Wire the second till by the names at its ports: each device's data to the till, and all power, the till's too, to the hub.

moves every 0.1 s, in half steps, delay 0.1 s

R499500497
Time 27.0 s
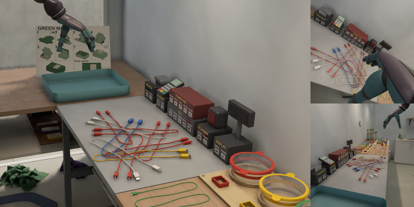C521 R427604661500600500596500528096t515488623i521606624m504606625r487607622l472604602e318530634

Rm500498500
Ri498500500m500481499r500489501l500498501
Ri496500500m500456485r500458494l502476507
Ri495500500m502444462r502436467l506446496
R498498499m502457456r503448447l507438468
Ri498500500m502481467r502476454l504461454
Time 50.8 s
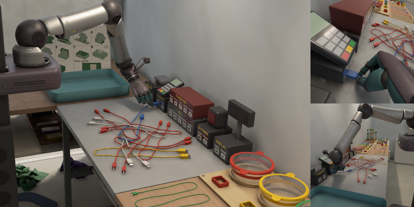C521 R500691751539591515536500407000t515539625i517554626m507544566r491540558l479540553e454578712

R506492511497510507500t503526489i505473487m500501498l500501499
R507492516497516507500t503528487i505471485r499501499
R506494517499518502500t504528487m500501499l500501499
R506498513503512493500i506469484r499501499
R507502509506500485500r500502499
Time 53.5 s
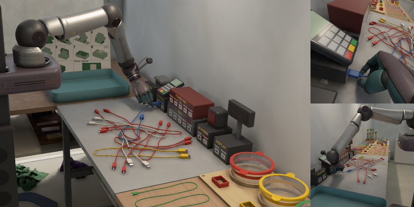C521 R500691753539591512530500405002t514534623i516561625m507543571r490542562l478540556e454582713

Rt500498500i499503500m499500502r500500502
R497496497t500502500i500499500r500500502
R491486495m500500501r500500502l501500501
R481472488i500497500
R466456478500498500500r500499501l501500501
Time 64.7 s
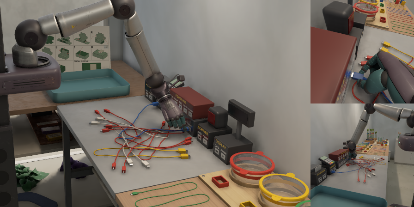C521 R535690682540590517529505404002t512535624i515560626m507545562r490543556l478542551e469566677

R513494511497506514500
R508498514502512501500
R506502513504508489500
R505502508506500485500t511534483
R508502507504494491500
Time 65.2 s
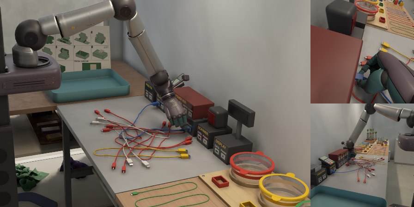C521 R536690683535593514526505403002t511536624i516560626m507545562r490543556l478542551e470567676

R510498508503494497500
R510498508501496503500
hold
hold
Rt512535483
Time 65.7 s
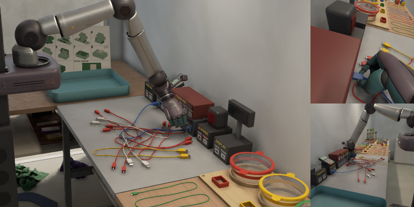C521 R536690683536592515528505404002t512536624i516560626m507545562r490543556l478542551e470567676

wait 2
R505498504t513543474i510456472
R500498500t511536482i508464480
Rt503513496i502486496
Rt500499500i500501500
Rt500497500i500503500
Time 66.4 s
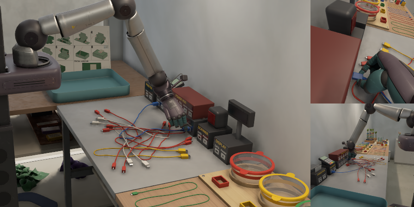C521 R536690683536592516528505404003t512535624i515560626m507545562r490543556l478542551e470566676

R500500500t501495500i500505500
Rt502492500i500506499m500499505r500500503l500499504
Rt503494500m500499504r500499504l500499503
Rt502497500i500501499m500499508r500498507l501498506
R497496497i500499500m499500506r500499504l500500503
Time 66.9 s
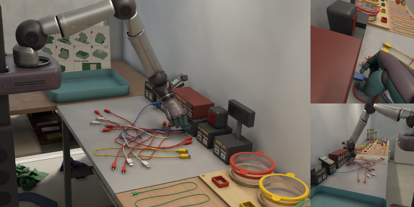C521 R536690683536592516528506404013t513527624i515568625m507544566r490542558l478541553e470566676

R491484496494500498500m499500503r500500504l500500503
R480470490489500496500m500500502r500500502l500500502
R465456480m500500502r500500502
R453452461494502498500r500500502
R454462429498506499500m500500502r500500502l500500501e482448485
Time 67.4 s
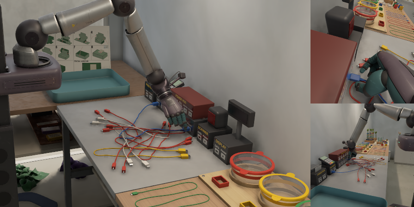C521 R533686682538592512529501404013t514527624i515567625m506543572r490541564l478540558e468562678

R464480398501508498500m500500502r500499501
R476494377501512498500r500499501
R482502369501512498500t501497500i500502500
R485504366501514498500l501499501
R483506365501514498500
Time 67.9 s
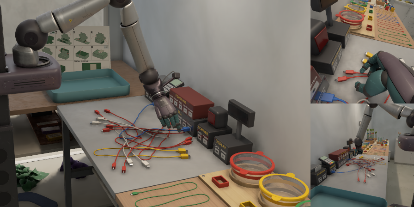C521 R527682661540591510523500403014t515527624i515567625m506543574r490540566l478540559e466554672

R484506369501514498500t500499500
R485506378499512497500
R489504401501510498500
R490502425
R493500457500504500500
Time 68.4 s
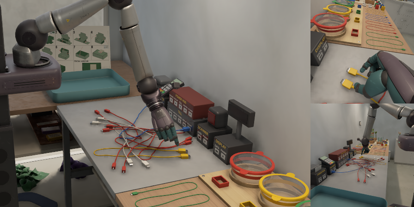C521 R524683635542591506514500401017t515524624i515569625m506543574r490540566l479539560e467554661

hold
hold
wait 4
R499500502
hold
hold
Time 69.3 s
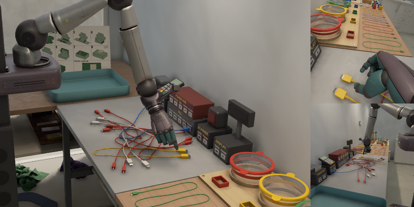C521 R524683630542591505512500401017t515524624i515569625m506543574r490540566l479539560e468555658

R497498501
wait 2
R508512501
R521526502500502500500
R531542503
R533550502
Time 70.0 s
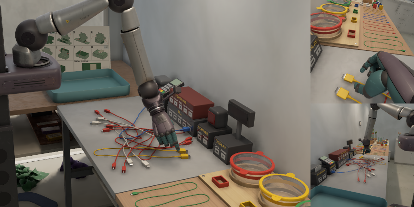C521 R526686630542591505512500401017t515524624i515569625m506543574r490540566l479539560e468557658

R525548501
R515540499
R504526500
R500512500
hold
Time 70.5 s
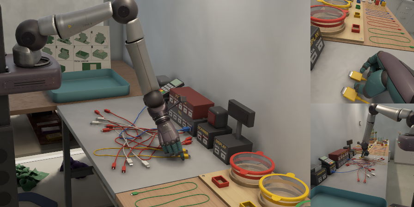C521 R530694630542591505511500401017t515524624i515569625m506543574r490540566l479539560e472566658

hold
Rt500504500i500496500
hold
Ri500495500
Rt500504500i500495500
Rt499504500i500495500
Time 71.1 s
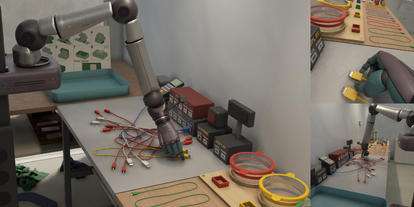C521 R530694630542591505511500401012t516527624i516565626m506543574r490540566l479539560e472567658

Rt499504500i500494500
Rt499504500i500494500
Rt500501500i500496499
R497502501500500500500t500506498i501492497m500500498r500500498l500500499
Rt501510497i502489496m500500497r500500497l500500497
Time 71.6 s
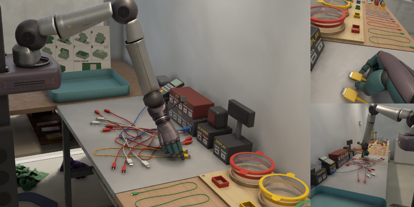C521 R530694630542591505511500401008t515529625i515562626m506543574r490540566l479539560e472567659

Rt501511497i502489496l501500497
Rm500500497r500500497
Ri501489497m500500497r500500497l501501497
Rm500500497
Rm500500497r500500497
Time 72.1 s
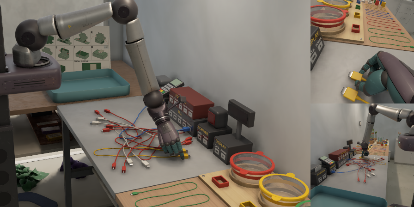C521 R530694630542591505511500401007t516530624i516561625m506544570r490540562l479539555e472567659

Rm500500497r500500497l500500498
hold
R497494501t501516495i503485494m500500497r500501498l500500498
R497480501t501517495i503484494m500500497l500501498
R505460498500496500500t501515496i503486495r499501498
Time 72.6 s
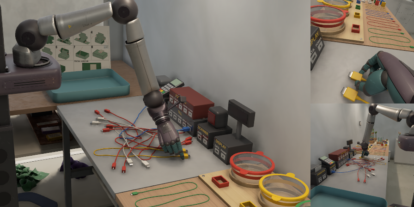C521 R530694630542591505511500401007t516530624i516561625m507544566r491540558l479540553e472567659

R517444494500490500500t501510498i501491498m500501498r499501498
R535448486500480500500t500508498i500493498l500501499
R555470478500468500500r500502499l500501500
R573494479500464500500
R580512488500466500500t501508498r500501500
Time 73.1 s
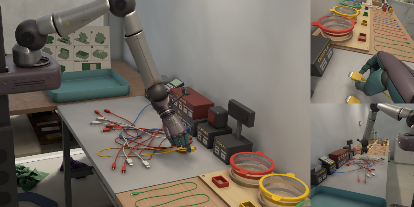C521 R537686628541591510524500403008t515530624i515562626m507545563r490542556l478542551e470560656

R575518501501476498500
R562518511t501510497i501490497
R542512514t501511497i502488497
R522506510t501508498i502492498
R507500505500500500500
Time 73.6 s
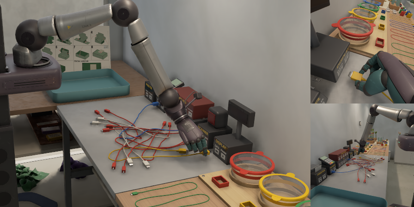C521 R550689629539591516537500407008t515530624i515561626m507545563r490543556l478542551e473568654

Ri501492497
hold
hold
R509500504
R519500507500502500500
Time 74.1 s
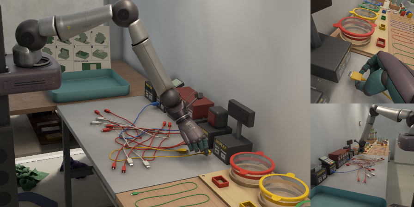C521 R551689630539591515537500407008t516530624i515562625m507545563r490543556l478542551e473569655

R524500509
R522500510
R520498510
R515498506
R509498504
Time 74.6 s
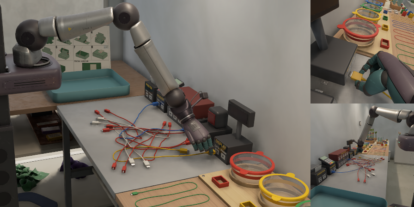C521 R556690632539591515536500407008t516530624i515562625m507545563r490543556l478542551e474571655

Ri501491498
Rt502510497i502489497
Rt503512497i502487496
Rt503513496i502485495
Rt504515496i503484495
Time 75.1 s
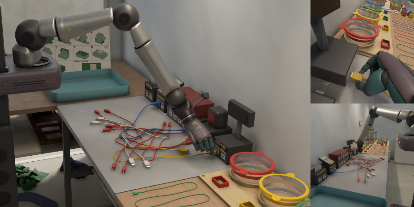C521 R556690631539591515536500407008t514531624i515562626m507545563r490543556l478542551e474572655

Rt504517495i503482494r500501499
R505496504501504503500t505526490i505474489r500501500
R510494508504512512500t506534485i507466483
R511494511506516513500t506534484i507466482
R510496512508518507500t507534484i507465482
R508500512507512494500
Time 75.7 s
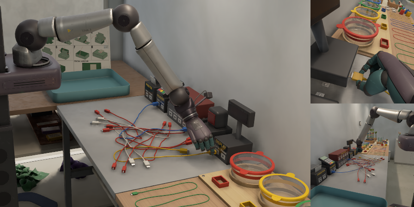C521 R557689632536592514530503405006t513532624i515561625m507545563r490543556l478542551e474573651

R509504510506502483500t509533485r500500499e502506533
R510502508505490487500e502502529
R512496507503484499500
R514492508498488512500
R515488510495498518500t511533485
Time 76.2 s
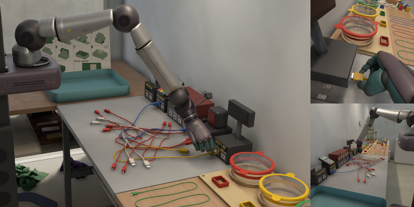C521 R558690632539591516529505405005t511533623i515562626m507545563r490543556l478542551e474573653

R513492516497506514500
R509498516502510501500
R507502516504508489500
R508504514506500485500t513533485
R510502512504494489500
